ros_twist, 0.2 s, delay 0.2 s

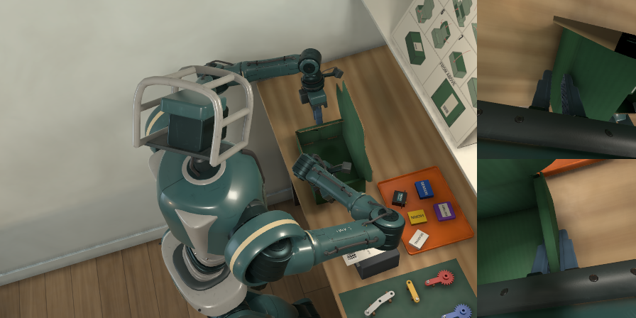R 402 -16 22, 49 -19 -85, -33 -95 2, 9. L 474 221 88, -8 -21 -97, -31 -92 23, 15. Base. Camera -161 -821 1591, 19 57 -80, 85 -50 -16

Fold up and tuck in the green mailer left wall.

right_twist: {linear: {x: 0.000, y: 0.000, z: 0.000}, angular: {x: 0.00, y: 0.00, z: 0.00}}
right_gripper: {position: 0.000}
left_twist: {linear: {x: 0.007, y: 0.013, z: 0.003}, angular: {x: -0.09, y: 0.03, z: 0.02}}
left_gripper: {position: 0.066}
cmd_vel: {linear: {x: 0.000, y: 0.000}, angular: {z: 0.00}}
